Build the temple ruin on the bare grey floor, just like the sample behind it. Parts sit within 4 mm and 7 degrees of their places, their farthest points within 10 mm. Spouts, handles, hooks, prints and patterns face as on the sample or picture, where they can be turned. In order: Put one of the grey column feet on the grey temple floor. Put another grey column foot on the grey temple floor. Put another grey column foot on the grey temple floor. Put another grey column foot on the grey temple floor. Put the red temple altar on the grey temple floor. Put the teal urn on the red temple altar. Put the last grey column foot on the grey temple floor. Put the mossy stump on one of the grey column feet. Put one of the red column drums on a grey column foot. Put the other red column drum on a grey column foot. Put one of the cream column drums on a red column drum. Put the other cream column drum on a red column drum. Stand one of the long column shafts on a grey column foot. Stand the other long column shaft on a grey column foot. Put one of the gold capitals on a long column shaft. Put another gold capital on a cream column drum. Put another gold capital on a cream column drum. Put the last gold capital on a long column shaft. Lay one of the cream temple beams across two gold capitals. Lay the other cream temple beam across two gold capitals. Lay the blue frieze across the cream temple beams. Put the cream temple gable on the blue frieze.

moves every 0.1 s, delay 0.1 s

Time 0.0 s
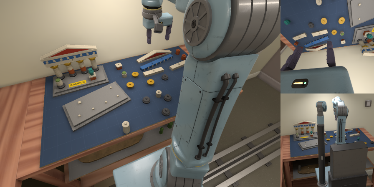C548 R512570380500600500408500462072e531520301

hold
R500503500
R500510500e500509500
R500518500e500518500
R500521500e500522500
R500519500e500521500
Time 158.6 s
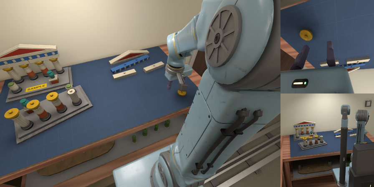C548 R539610355500600500408500462051e533517285

R524513505
R512512503
R504507501
R501502500
hold
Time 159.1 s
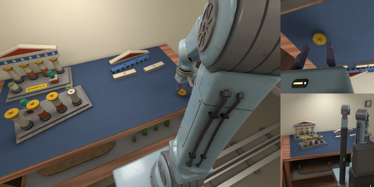C548 R546615356500600500408500462051e533518290

hold
R500508500
R500515500
R500518500
R500516499
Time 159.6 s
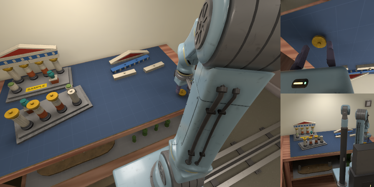C548 R546619356500600500408500462051e533518292

R500511500
R500505500500500500475
R501501500
R502500501
hold
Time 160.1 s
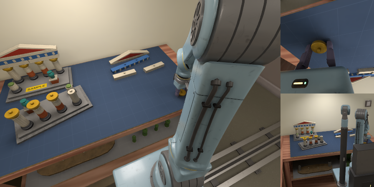C548 R547623356500600500408500462039e532519296

hold
hold
hold
hold
R498493500
R494486499
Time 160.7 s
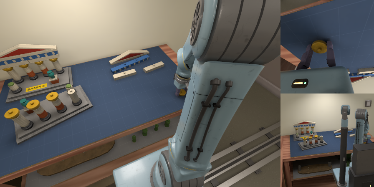C548 R547623356500600499408500462038e532519296

R480481496
R466479495
R457480494
R453484493
R451487493
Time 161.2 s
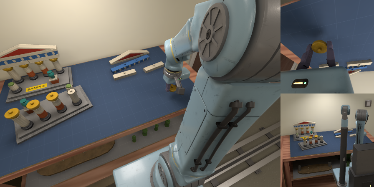C548 R528612354501600500408501462038e532517284

R449488492
R449488493
R451489493
R450489493
R450489493
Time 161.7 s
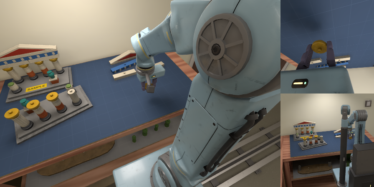C548 R503606350501600500408501462038e530517282

R450489493
R449489493
R450489493
R450489493
R450490493
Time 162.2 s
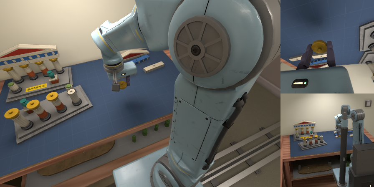C548 R476600346501600500408501462038e524518287

R451490493
R450489493
R450489493
R450491493
R451492493
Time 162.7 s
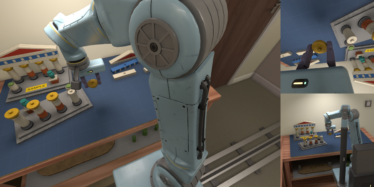C548 R448594342501600500408501462038e513521294

R454495493
R462499494
R475504497
R487508499
hold
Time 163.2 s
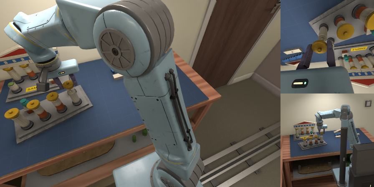C548 R429594340501600500407501462038e499526301

R499502499
hold
hold
R501504500
R501507501
R500508501
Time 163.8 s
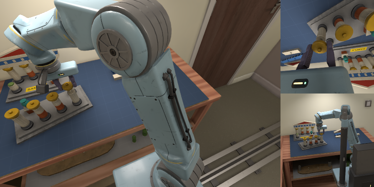C548 R428595339500600500408500462038e498526301

R500507500
R500507499
R500507500
R500508500
R500509500
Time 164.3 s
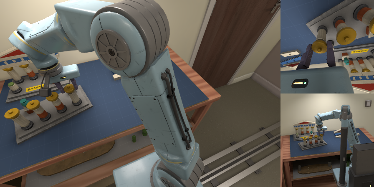C548 R428599340500600501408500462038e498527302

R500504500
R500500500
R500499500
hold
hold
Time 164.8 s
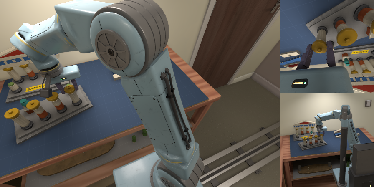C548 R428600339500600500408500462038e498527302

R499499500500500500510
R499500500500500500508
hold
hold
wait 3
R499496499
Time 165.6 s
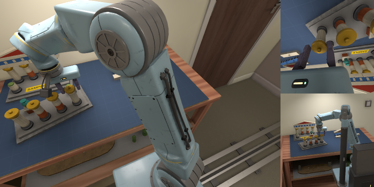C548 R428600339500600500408500462046e497527302

R499490499
R499479499
R501471502500501500500
R510478511500505500500
R518491521500509500500
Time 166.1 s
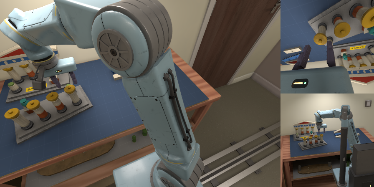C548 R429589341500600500406500465046e500526301

R521502524500513500500
R519506522500516500500
R519508521500518500500
R519509522500519500500
R519509521500519500500
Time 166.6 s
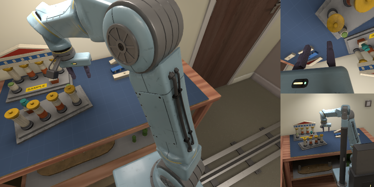C548 R439592352500600500400500491046e502525302

R519510521500518500495
R519509521500518500500
R519509521500518500500
R519509521500518500500
R518509521500518500500
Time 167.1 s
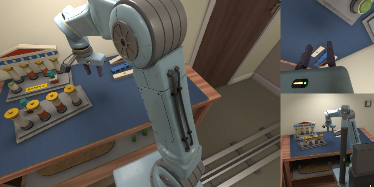C548 R451597365500600500404500529041e504526306

R518508521500518500500
R519509521500518499500
R519509522500518500500
R518509521500517500500
R519509521500518500500
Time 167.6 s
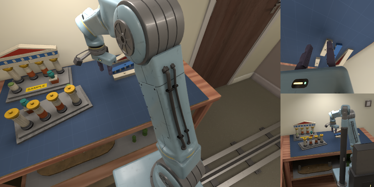C548 R460602375500600500417500556041e504527310

R518509521500518500500
R519509521500518500500
R519510521500518500500
R519511521500518500500
R519512521500518500500
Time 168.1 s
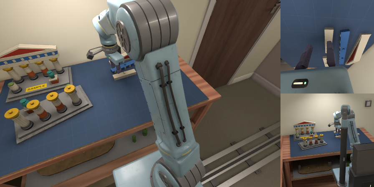C548 R471607388500600500444500583041e504530317

R518513520500514500500
R517514519500510500500
R512514514500506500500
R506513507
R502508503
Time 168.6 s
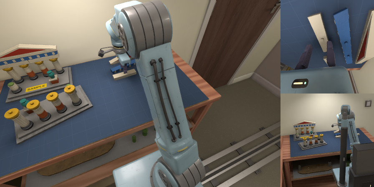C548 R478614396500600499459501591041e504533323

hold
hold
hold
hold
R500507500
R500515500
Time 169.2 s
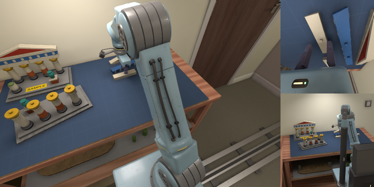C548 R479616396500600500459500591041e503534324

R499519500
R500517500
R500511500
R500505500500500500475
R501501499
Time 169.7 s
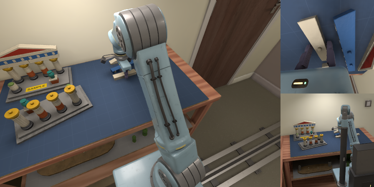C548 R478624396500600499459501591041e502536327

R501500498
hold
hold
R500500500
hold
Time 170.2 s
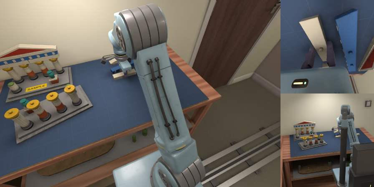C548 R479624396500600500459500591029e502536327

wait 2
R500492500
R499482499
R496469496
R491460491
R482457483500499500500
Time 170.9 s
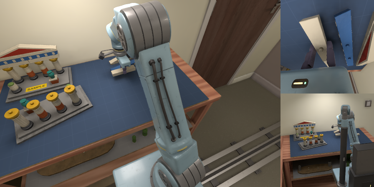C548 R477614395500600500459500591029e503534324

R475462477
R468470471500498500500
R465476467500497500500
R463483466500497500500
R462487466500497500500
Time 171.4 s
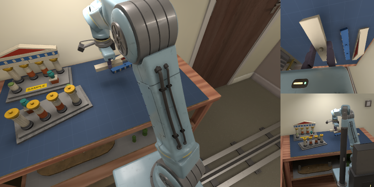C548 R462597380500600500455500590029e503528312

R461488464500497500500
R461489464500497500500
R462489465500497500500
R461489464500497500500
R461489464500497500500
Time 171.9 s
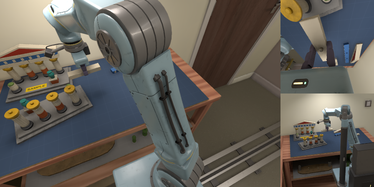C548 R438590359500600501450500587029e497527303

R462489465499497500500
R462489465499497500500
R462489465500497500500
R460490463500496500500
R461491463500496500500
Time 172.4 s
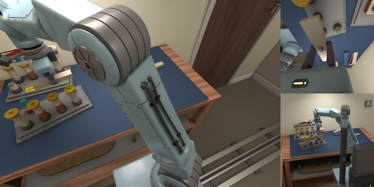C548 R419584341501600500446500584029e490529299

R462495465500497501500
R462499465500497501500
R467509470
R475518477
R486519487
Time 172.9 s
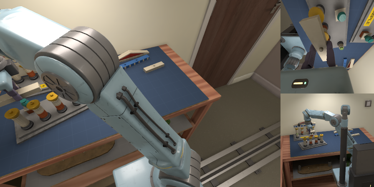C548 R399586322500600500442500581029e476536294

R495516496
R500508500
hold
hold
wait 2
R500504500
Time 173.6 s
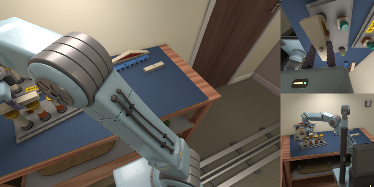C548 R398591321500600500442500581029e475537294

R500507500
R500508500
R500507500
R500507500
R500506500
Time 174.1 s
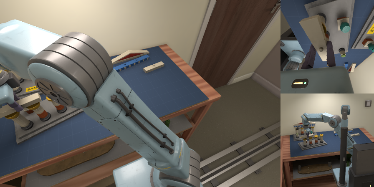C548 R398594321500600500442500581029e475537294

R500506500
R500508500
R500509501
R500508501
R500504501
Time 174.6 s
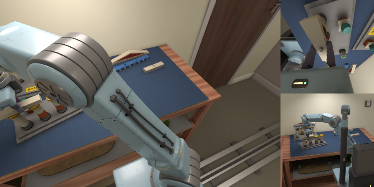C548 R397595321500600500442500581029e474537294

R500500501
R500499501
hold
hold
hold
R500500500500500500510
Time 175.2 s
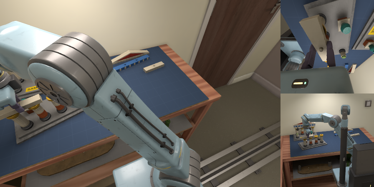C548 R398595321500600500442500581029e475537294

R500500501500500500507
hold
hold
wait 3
R499496500
R500491502
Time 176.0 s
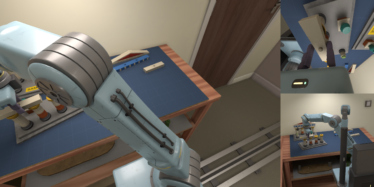C548 R398595322500600500442500581036e475537294

R505482505
R513476510
R526481519
R537491528
R543499533
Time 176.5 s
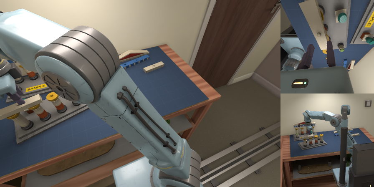C548 R403587326500600500442500581036e479534295

R543505532500501500505
R542509531
R542509531500501500500
R542509532
R542510532500502499500
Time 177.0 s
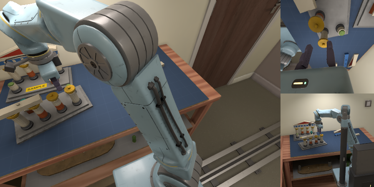C548 R426589343499600500443500582041e494527298

R543510532
R542510531
R542509531500501500500
R542510531
R541510531501501500500
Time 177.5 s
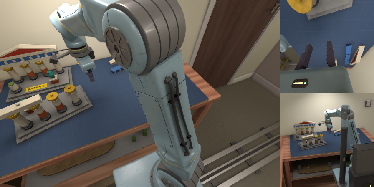C548 R450594361500600499445500583041e503525301

R541509531
R541509531500502500500
R542510532
R541510531
R542510531500501499500
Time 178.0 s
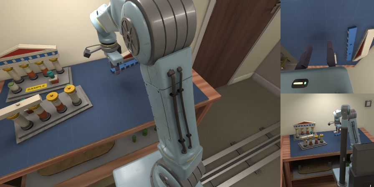C548 R473600378500600500446500584041e508525308

R542509532
R542510532500501500500
R542510531501502500500
R542510531e512509524
R541511531500501500500
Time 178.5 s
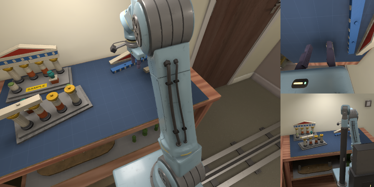C548 R496605395500600500448500585041e512529319

R542513531
R536514527
R530514523
R520514516
R511512508
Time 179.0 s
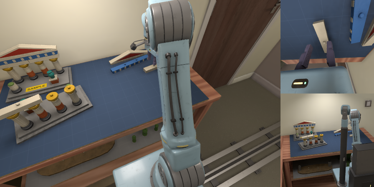C548 R518613411500600499449501586041e518536334

R503507502
hold
R500500500
R500499500500501500500
hold
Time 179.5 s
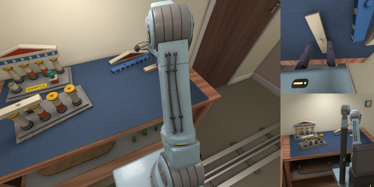C548 R519615412500600500449500586041e519537335

hold
R500508500
R500516500
R500519501
R500517500500501500500
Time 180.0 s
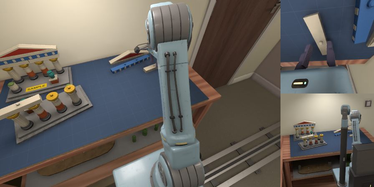C548 R519619412500600500449500586041e518538336

R500511500
R500504499500500500475
R501501499
R501500498
R501500499
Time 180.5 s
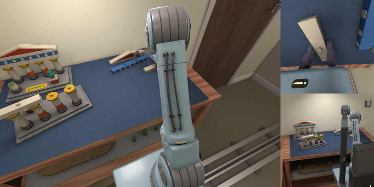C548 R520624412500600500450500587030e518539337

hold
hold
R499492499
R496483497
R487474490
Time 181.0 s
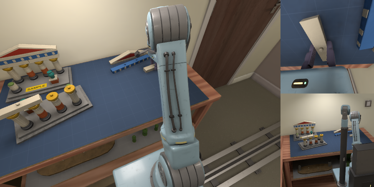C548 R519622411500600500450500587029e518537335

R476470483
R467472475500499500500
R462477471
R460482469500499500500
R459485469500498500500
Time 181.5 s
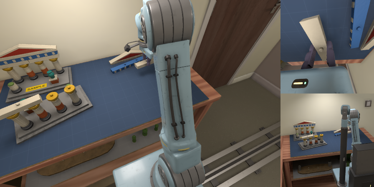C548 R506609401500600500449500586029e515531324

R459486469
R458486468499499500500
R459487469499498500500
R458487469
R458486468500499500500
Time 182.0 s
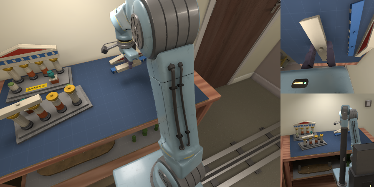C548 R483601385500600500447500585029e511526311

R459486468500499500500
R459487469500498500500
R458487469
R459487469500499500500
R458487469500498500500
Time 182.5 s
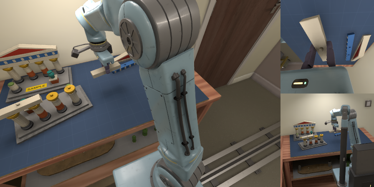C548 R460593367500600500445500584029e507524303

R458487469
R458487468
R458489468500499501500
R459492469500498501500
R462499472
